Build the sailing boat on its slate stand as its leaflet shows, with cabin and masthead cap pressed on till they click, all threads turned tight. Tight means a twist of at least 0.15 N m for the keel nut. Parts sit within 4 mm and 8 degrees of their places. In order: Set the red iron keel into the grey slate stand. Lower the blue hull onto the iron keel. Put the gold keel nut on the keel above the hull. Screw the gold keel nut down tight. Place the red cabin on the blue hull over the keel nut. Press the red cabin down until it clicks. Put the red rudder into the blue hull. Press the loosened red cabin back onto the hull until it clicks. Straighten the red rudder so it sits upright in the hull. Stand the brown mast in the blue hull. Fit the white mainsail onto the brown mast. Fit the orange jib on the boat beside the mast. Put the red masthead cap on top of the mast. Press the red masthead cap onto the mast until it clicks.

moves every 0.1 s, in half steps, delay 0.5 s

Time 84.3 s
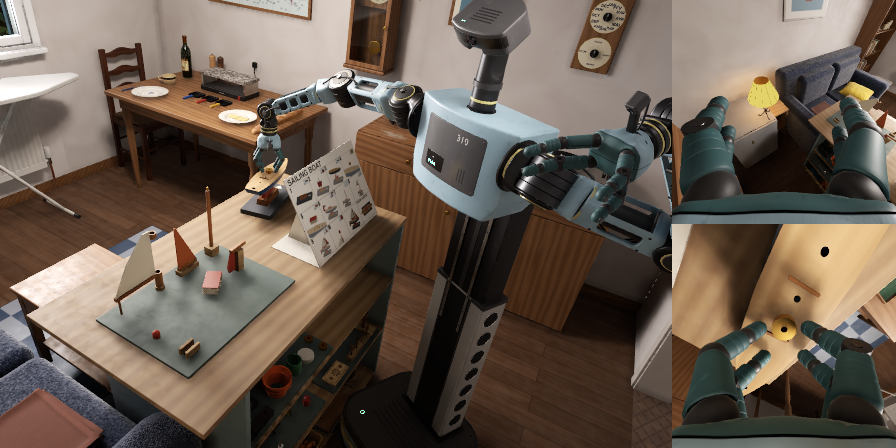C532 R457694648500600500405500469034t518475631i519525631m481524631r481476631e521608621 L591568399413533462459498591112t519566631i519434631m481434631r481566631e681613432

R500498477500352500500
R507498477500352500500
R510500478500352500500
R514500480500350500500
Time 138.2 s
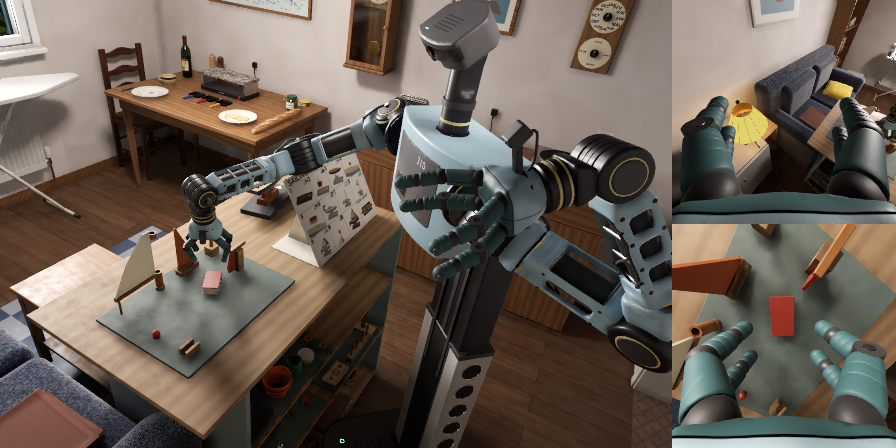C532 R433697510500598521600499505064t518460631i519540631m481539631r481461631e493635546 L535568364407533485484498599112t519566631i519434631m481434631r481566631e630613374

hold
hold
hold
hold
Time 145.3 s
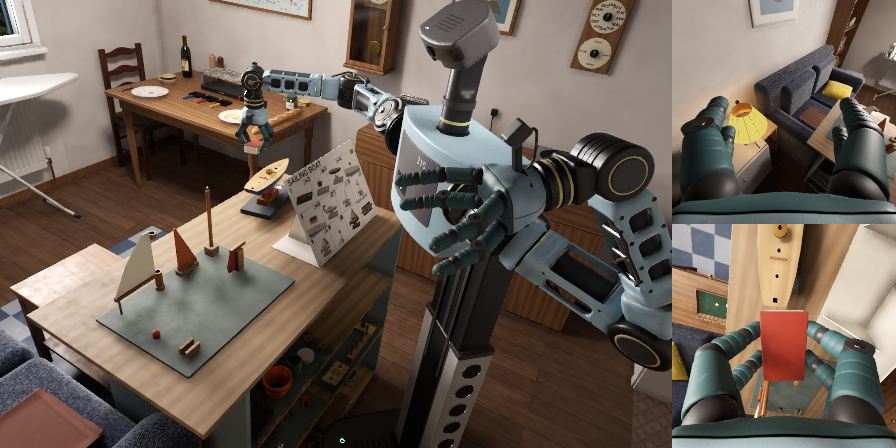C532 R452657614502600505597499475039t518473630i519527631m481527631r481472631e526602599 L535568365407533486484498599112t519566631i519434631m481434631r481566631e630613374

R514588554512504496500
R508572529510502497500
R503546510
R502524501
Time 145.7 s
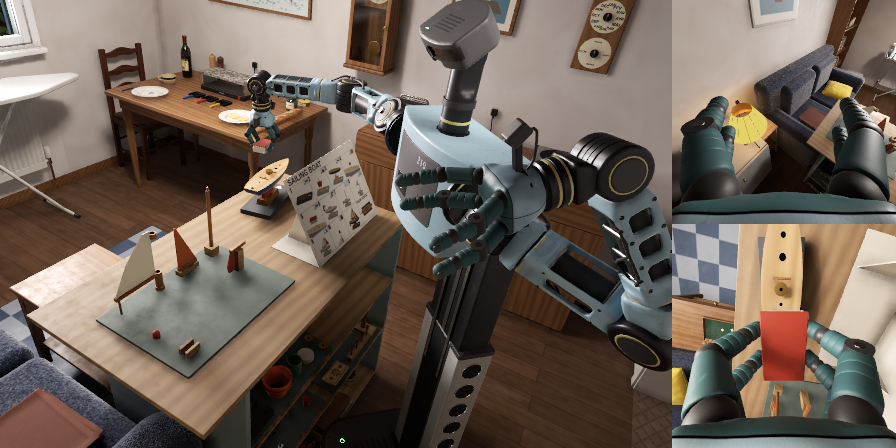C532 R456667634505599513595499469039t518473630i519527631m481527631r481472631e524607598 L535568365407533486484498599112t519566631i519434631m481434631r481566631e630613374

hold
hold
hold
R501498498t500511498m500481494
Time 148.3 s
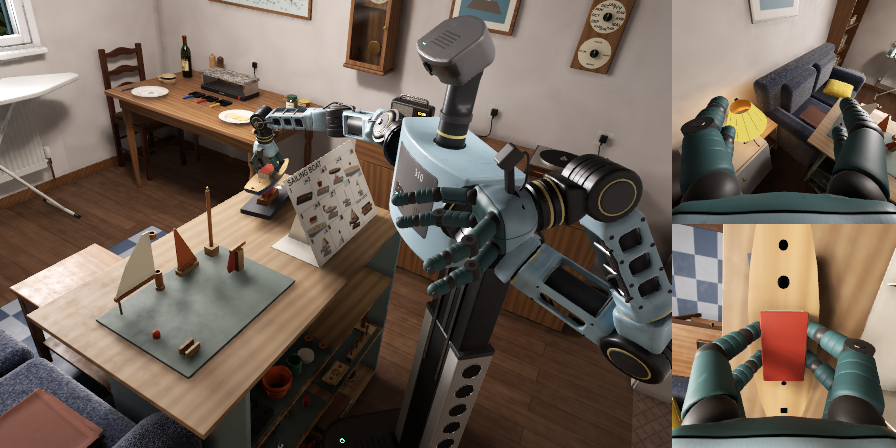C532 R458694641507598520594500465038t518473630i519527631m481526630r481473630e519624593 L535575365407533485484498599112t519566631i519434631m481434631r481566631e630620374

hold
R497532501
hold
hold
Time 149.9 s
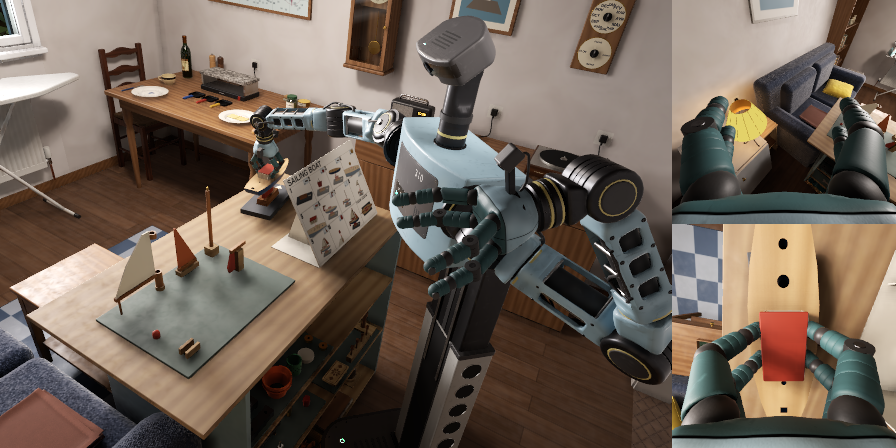C532 R457694641507598519594500466037t518474630i519527630m481526630r481473630e519623594 L535575365407533485484498599112t519566631i519434631m481434631r481566631e630620374

hold
R501498496
R501498496
hold
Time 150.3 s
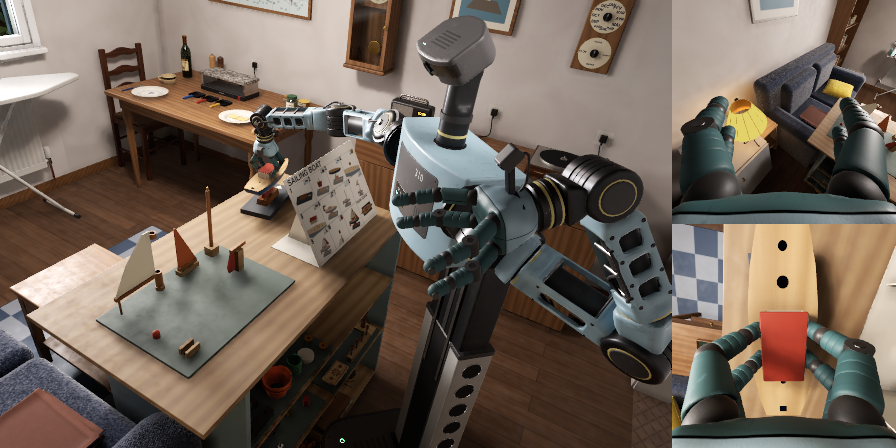C532 R458693641507598519594500466037t518474630i519527630m481526630r481473630e519623594 L535575365407533485484498599112t519566631i519434631m481434631r481566631e630620374

hold
hold
R501492498
R501486496
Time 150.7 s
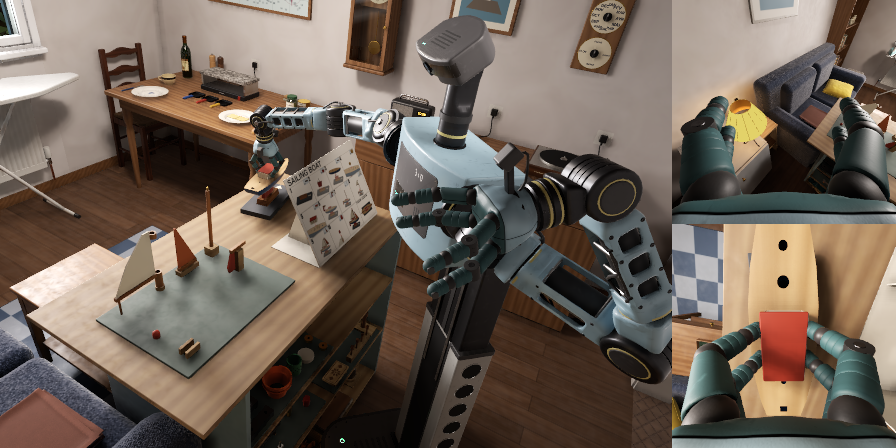C532 R457693641507598519594500466037t518474630i519527630m481526630r481473630e519623594 L535575365407533485484498599112t519566631i519434631m481434631r481566631e630620374

R501486496
hold
hold
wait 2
R502502501
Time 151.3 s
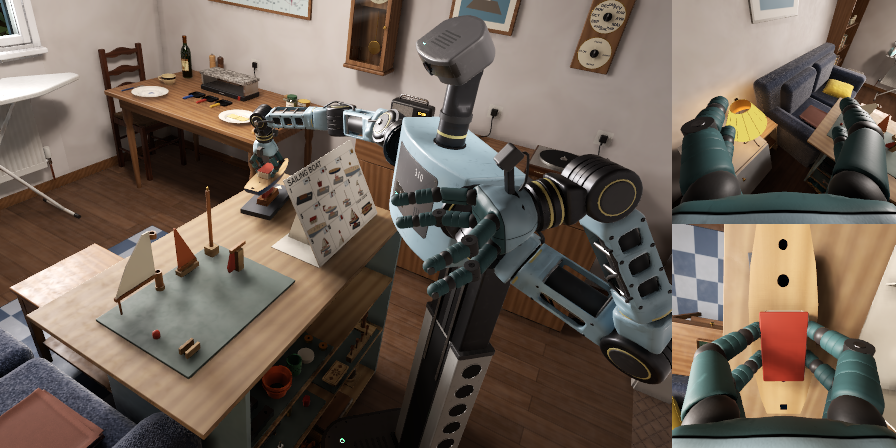C532 R457692640507598519594500466037t518474630i519527630m481526630r481473630e520622594 L535575365407533485484498599112t519566631i519434631m481434631r481566631e630620374

R502508501
R502512501
R502512501498500499500
R502512501
R500514500
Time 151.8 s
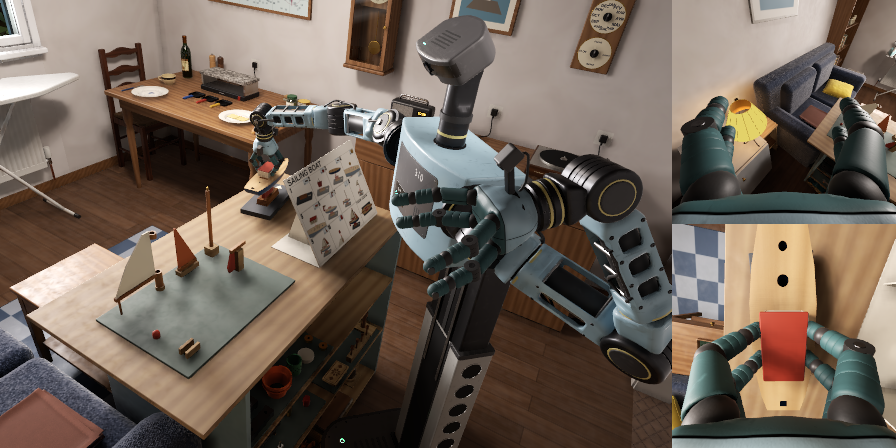C532 R457692640507598519594500466037t518474630i519527630m481526630r481473630e520622594 L535575365407533485484498599112t519566631i519434631m481434631r481566631e630620374

R501516498
R501516498
R501522498
R501526498
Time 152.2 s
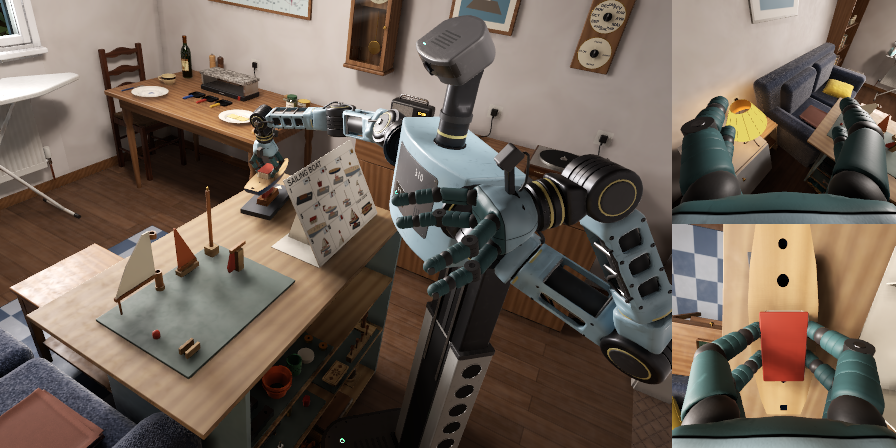C532 R457694641507598519594500466037t518474630i519527630m481526630r481473630e518624593 L535575365407533485484498599112t519566631i519434631m481434631r481566631e630620374

hold
R498526499
hold
R498526499
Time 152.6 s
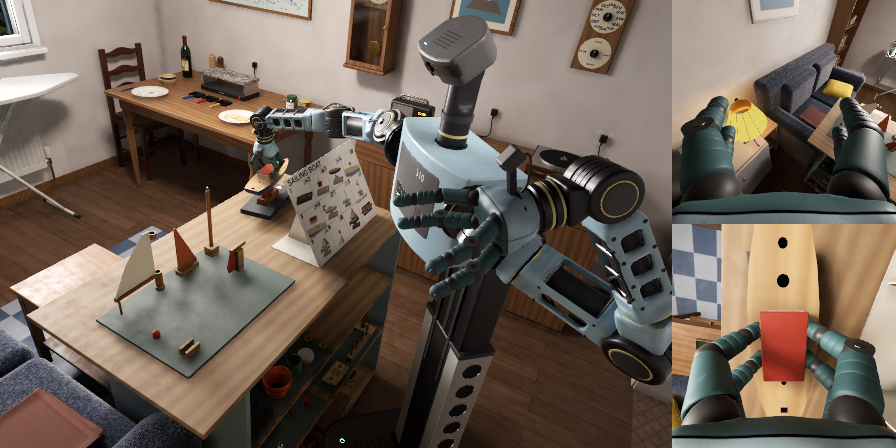C532 R458694641507598519594500466037t518474630i519527630m481526630r481473630e518624592 L536575364407533486484498599112t519566631i519434631m481434631r481566631e630620374

hold
hold
R498518499
R498508499
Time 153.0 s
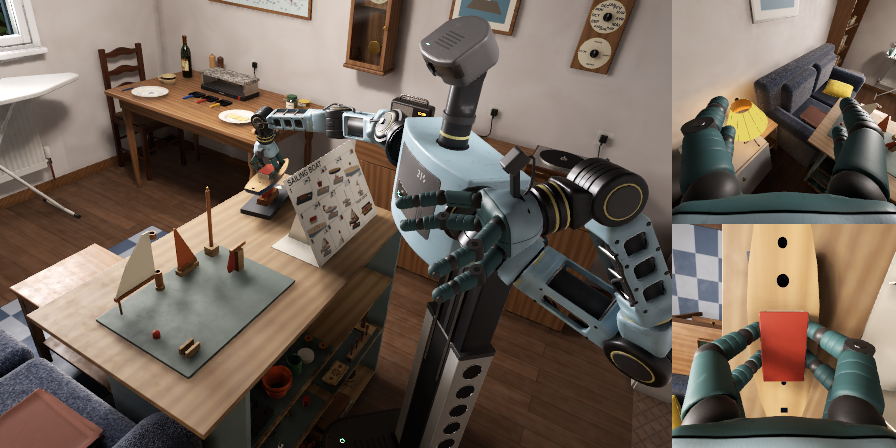C532 R458694641506598519594501466037t518474630i519526630m481526630r481473630e517625592 L536575364407532486484498599112t519566631i519434631m481434631r481566631e630620374

R498500499
R498492499
R501492498
R501492498
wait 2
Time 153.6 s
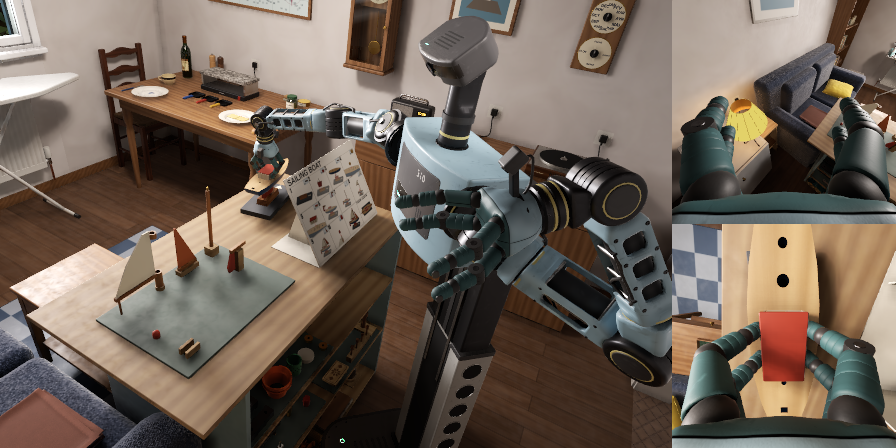C532 R458694641507598519594500466037t518474630i519527630m481526630r481473630e518624592 L536575364407533486484498599112t519566631i519434631m481434631r481566631e630620374

hold
hold
R503490499
R501482498
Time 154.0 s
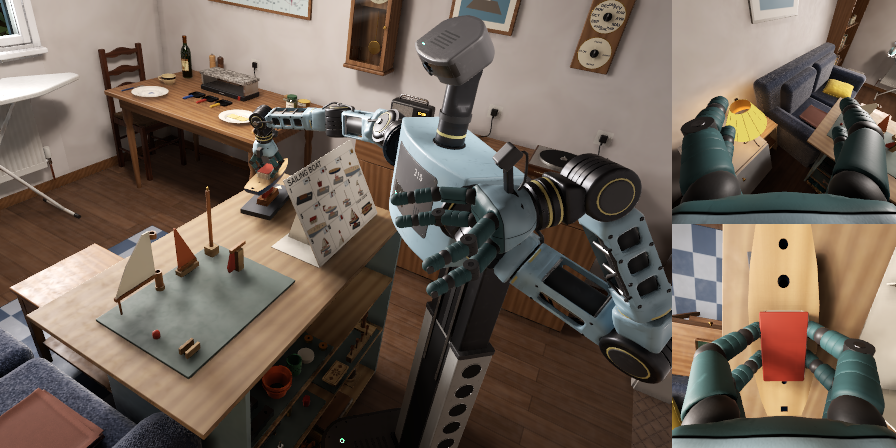C532 R457694641507598519594499466037t518474630i519527630m481526630r481473630e518624593 L535575365407533485484498599112t519566631i519434631m481434631r481566631e630620374

hold
R501488498
R503494499
hold
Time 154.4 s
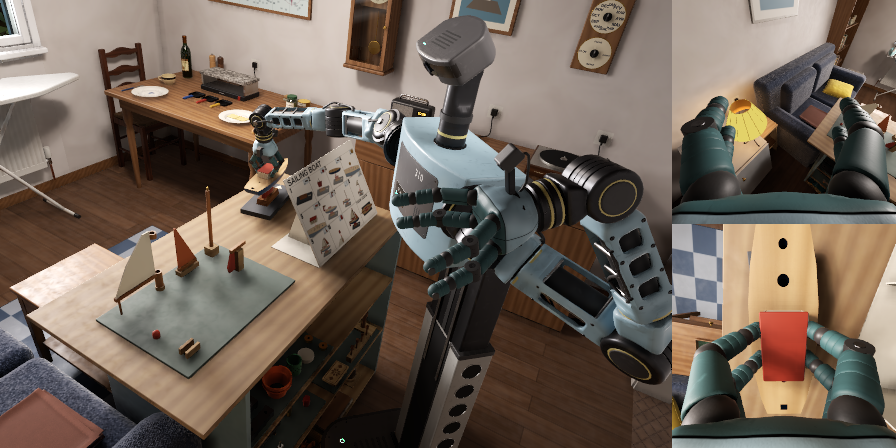C532 R457693641507598519594499466037t518474630i519527630m481526630r481473630e518623593 L535575365407533485484498599112t519566631i519434631m481434631r481566631e630620374

hold
hold
R502506501
R503512503
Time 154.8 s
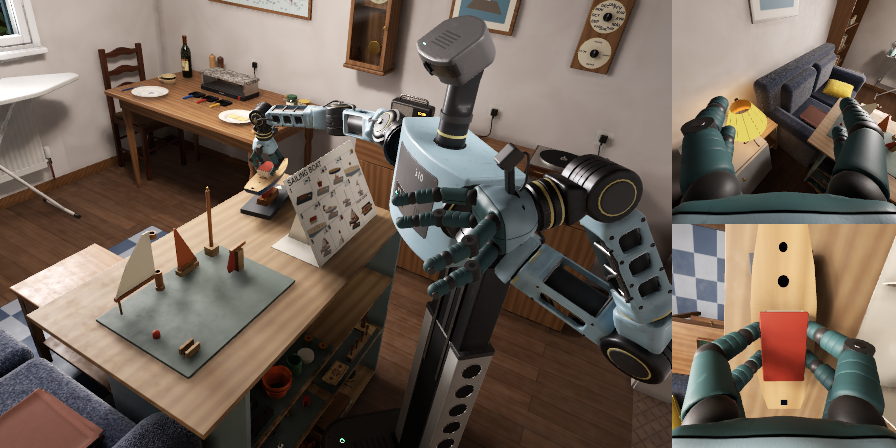C532 R457691640507598519594500466037t518474630i519527630m481526630r481473630e519622594 L535575365407533485484498599112t519566631i519434631m481434631r481566631e630620374

R504516501
R504516501
R503516499
R503514499502498501500
R503514499
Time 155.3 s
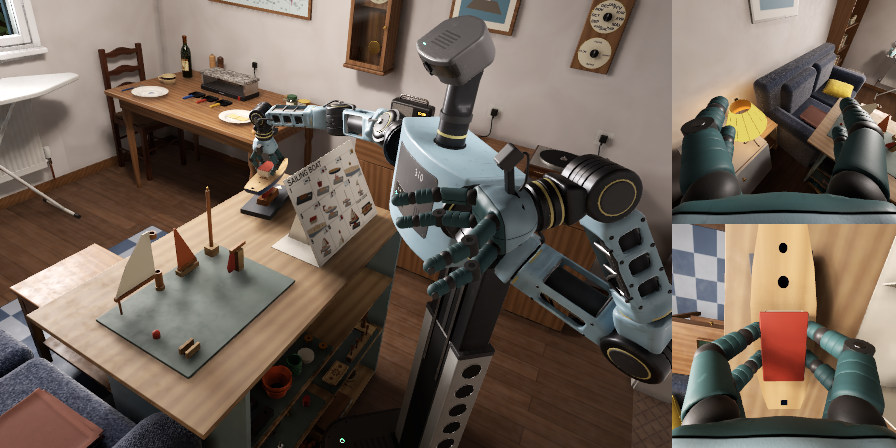C532 R457692641507598519594500466037t518474630i519527630m481526630r481473630e518623593 L535575365407533485484498599112t519566631i519434631m481434631r481566631e630620374

R502518501
R500522500500500500500
R498526499
R498528499
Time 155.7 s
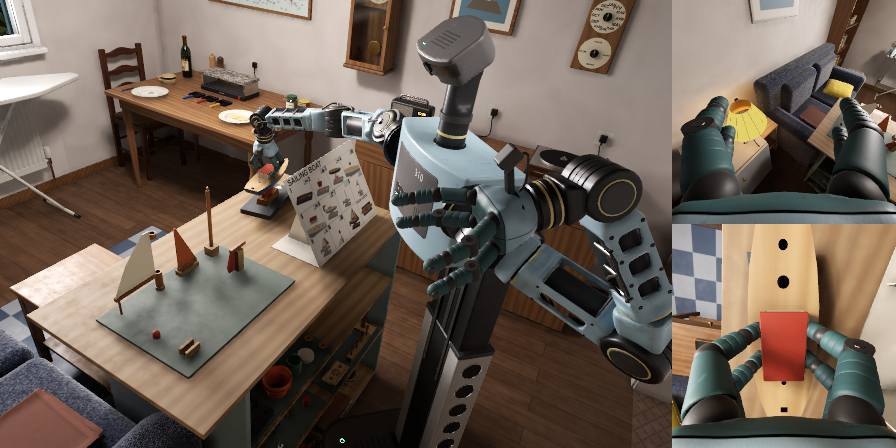C532 R457694641507598519594500466037t518474630i519527630m481526630r481473630e518624593 L535575365407533485484498599112t519566631i519434631m481434631r481566631e630620374

hold
hold
R497528501
hold
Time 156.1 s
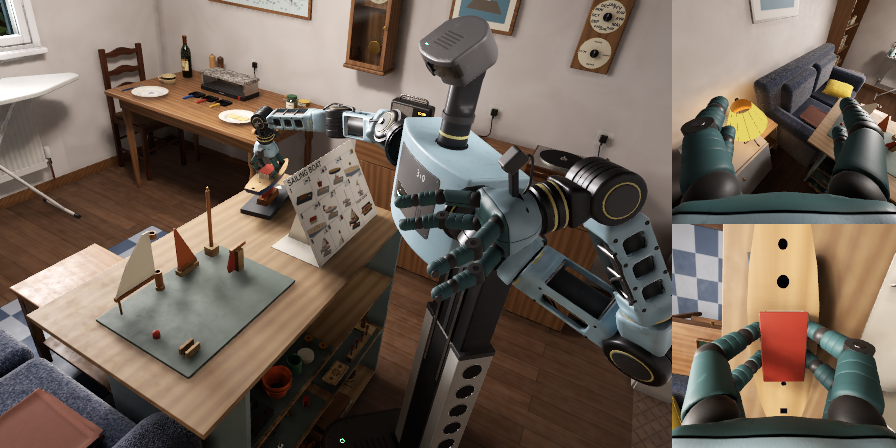C532 R458694641506598519594501466037t518474630i519526630m481526630r481473630e517624592 L536575364407533486484498599112t519566631i519434631m481434631r481566631e630620374

hold
hold
R497518501
R497510501
R497500501
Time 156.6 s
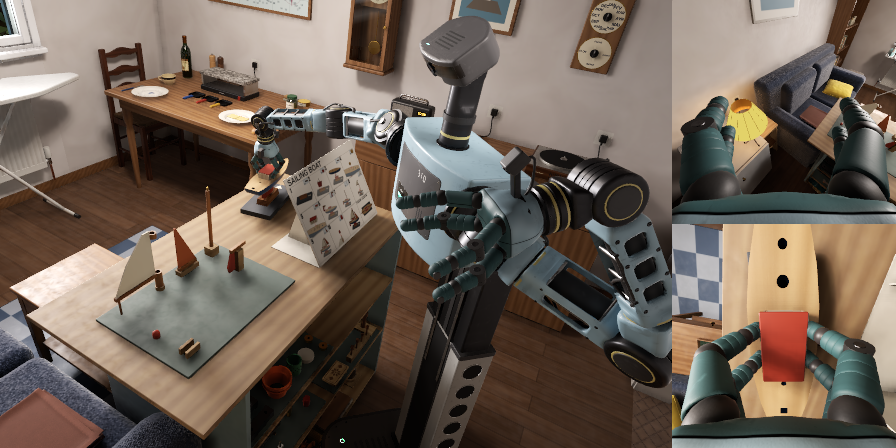C532 R458694641506598519594501466037t518474630i519526630m481526630r481473630e517625592 L536575364407532486484498599112t519566631i519434631m481434631r481566631e630620374

R498492499
R500492500
hold
hold
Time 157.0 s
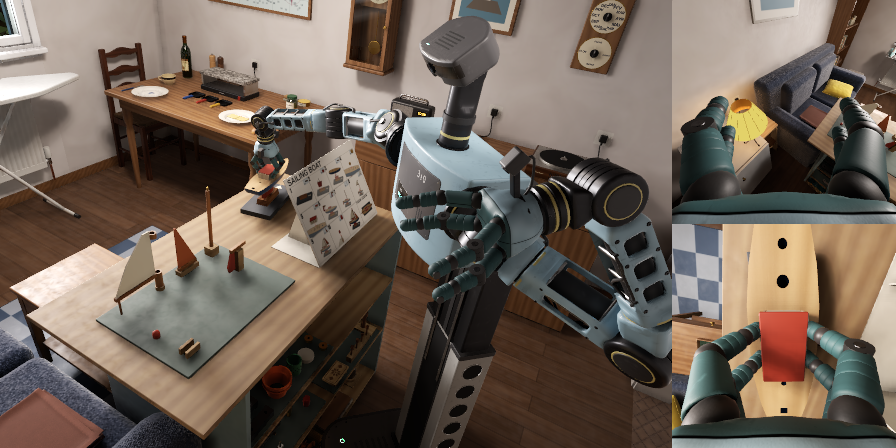C532 R458694641506598519594501466037t518474630i519527630m481526630r481473630e517624592 L536575364407533486484498599112t519566631i519434631m481434631r481566631e630620374

hold
hold
hold
R501490498
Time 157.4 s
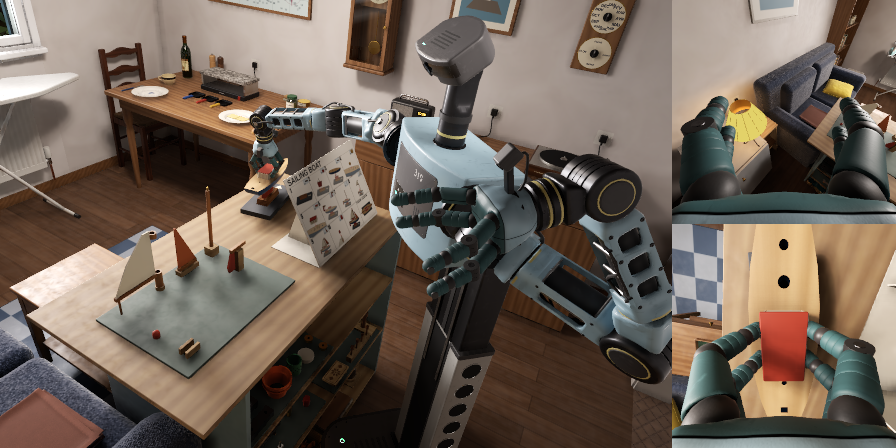C532 R457694641507598519594500467037t518474630i519527630m481526630r481473630e518623593 L535575365407533485484498599112t519566631i519434631m481434631r481566631e630620374

R501482498
hold
R503488499
hold
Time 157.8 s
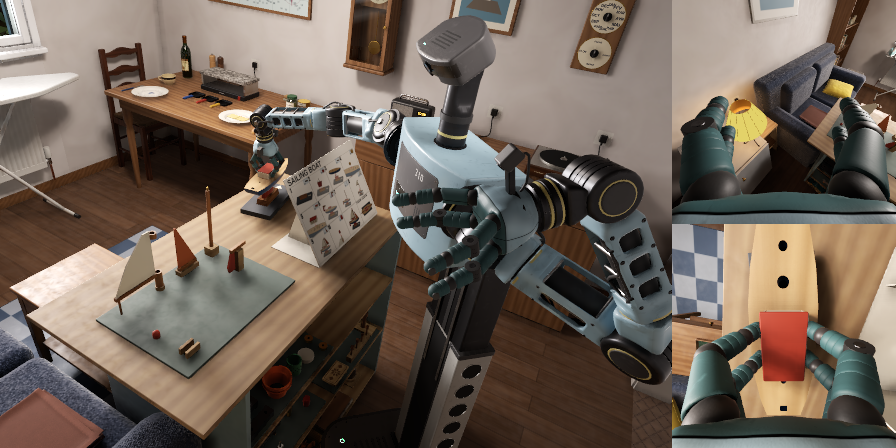C532 R457693641507598519594500467037t518474630i519527630m481526630r481473630e518623593 L535575365407533485484498599112t519566631i519434631m481434631r481566631e630620374

hold
hold
R501506498
R501512496
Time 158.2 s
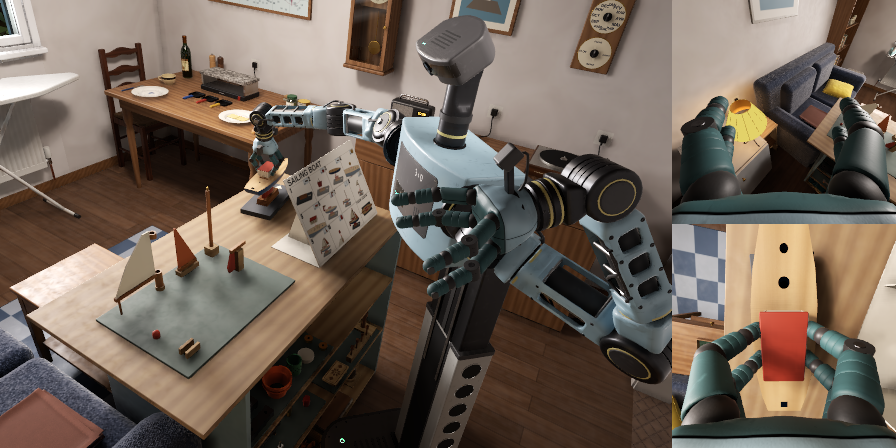C532 R457691641507598519594500467037t518474630i519527630m481526630r481473630e519622594 L535575365407533485484498599112t519566631i519434631m481434631r481566631e630620374

R501516496
R501516496
R501514498
R501514498
R501516498
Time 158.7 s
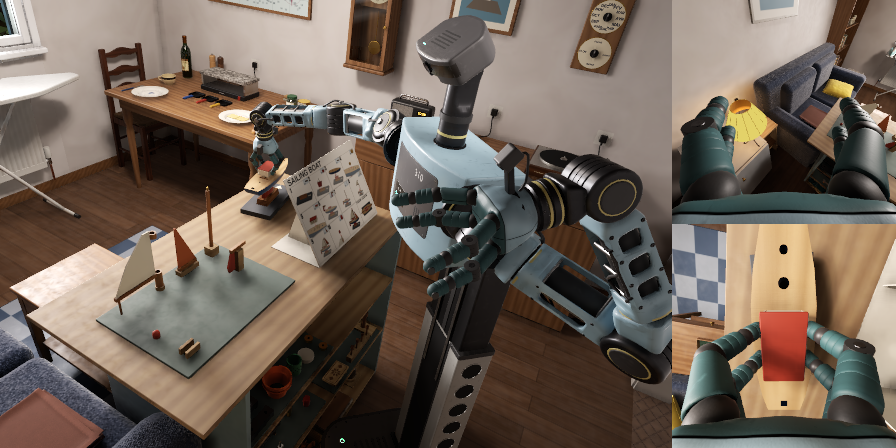C532 R457692641507598519594500466037t518474630i519527630m481526630r481473630e519623594 L535575365407533485484498599112t519566631i519434631m481434631r481566631e630620374

R501518498
R501522498
R499526497
R499528497
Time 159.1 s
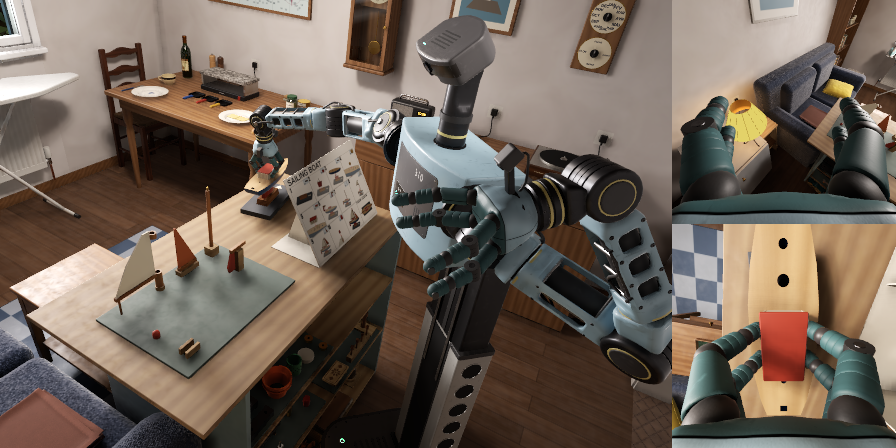C532 R457694641507598519594500466037t518474630i519527630m481526630r481473630e518624593 L535575365407533485484498599112t519566631i519434631m481434631r481566631e630620374

hold
hold
hold
R498518499
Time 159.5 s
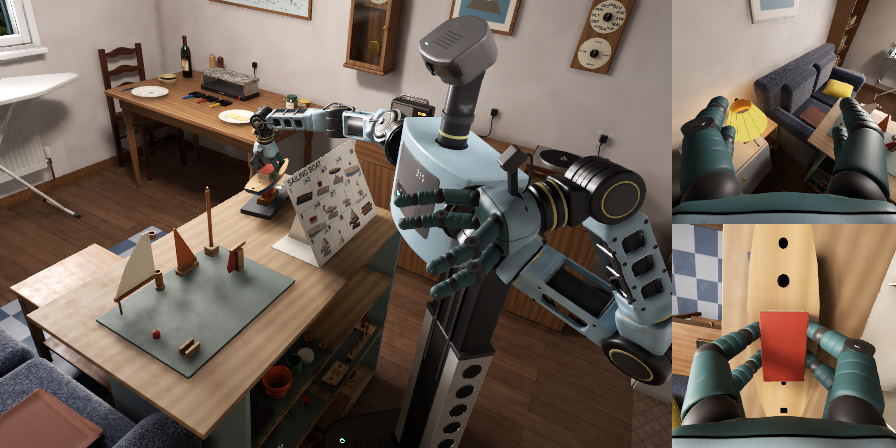C532 R458694641506598519594501466037t518474630i519526630m481526630r481473630e518624592 L536575364407533486484498599112t519566631i519434631m481434631r481566631e630620374

R498510499
R498500499
R498492499
R499492497
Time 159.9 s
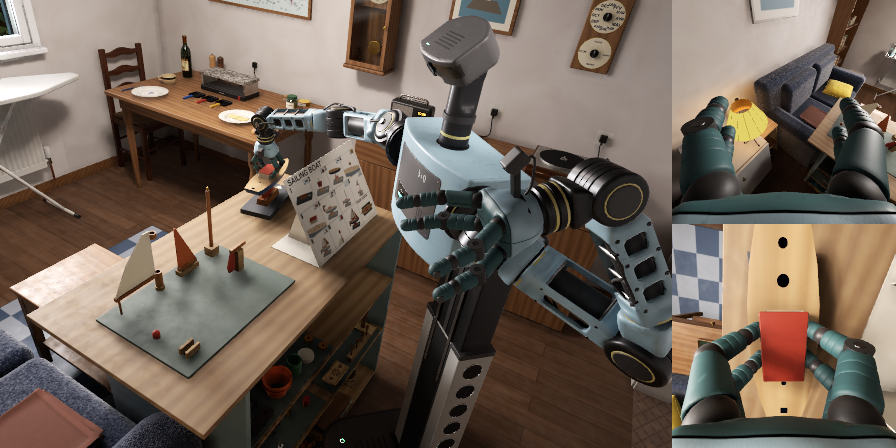C532 R458694641505598519594501466037t518474630i519526630m481526630r481473630e518624592 L537575364407532486484498599112t519566631i519434631m481434631r481566631e630620374

hold
hold
hold
R501496496
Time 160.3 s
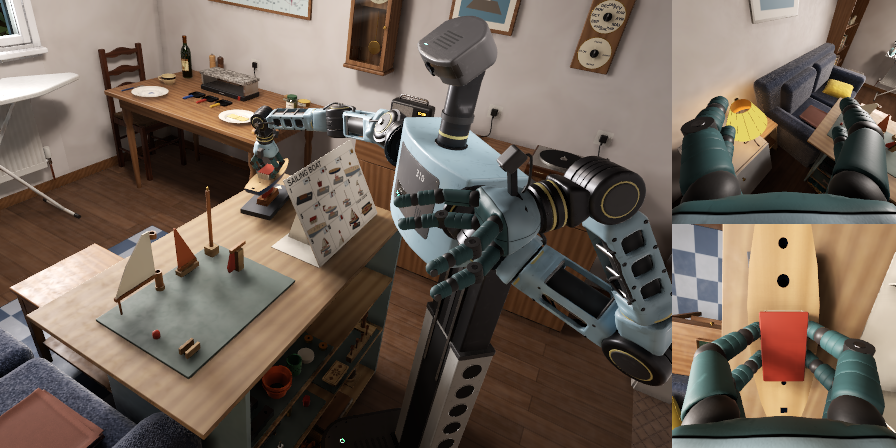C532 R457694641507598519594500466037t518474630i519527630m481526630r481473630e518624593 L535575365407533485484498599112t519566631i519434631m481434631r481566631e630620374

hold
R500494500
R502486501
R502482501
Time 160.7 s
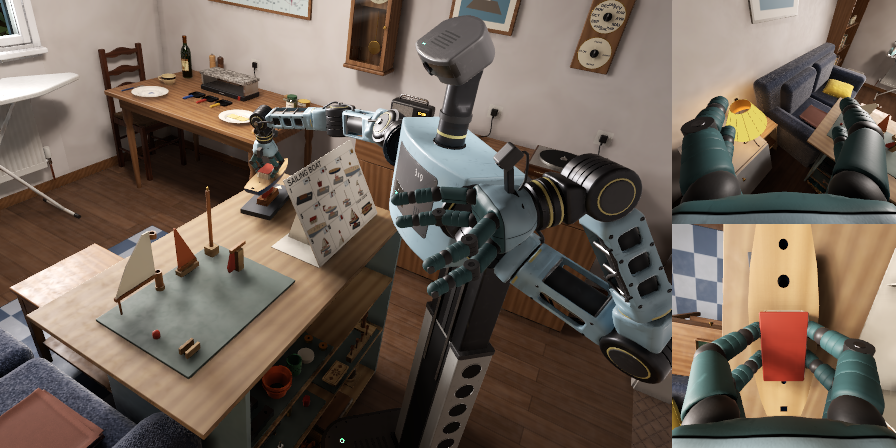C532 R457694641507598519594500466037t518474630i519527630m481526630r481473630e519623593 L535575365407533485484498599112t519566631i519434631m481434631r481566631e630620374

hold
R504492500
hold
R503498499
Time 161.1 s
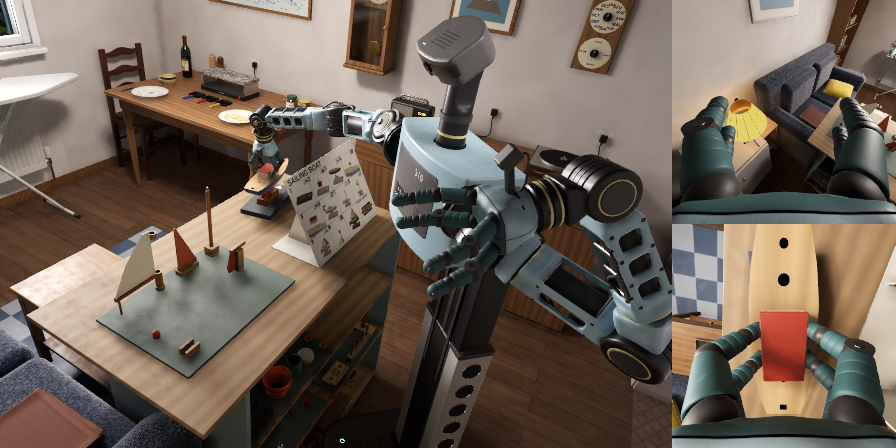C532 R457693640507598519594500467037t518474630i519527630m481526630r481473630e519623593 L535575365407533485484498599112t519566631i519434631m481434631r481566631e630620374

hold
hold
R502504501
R502510501
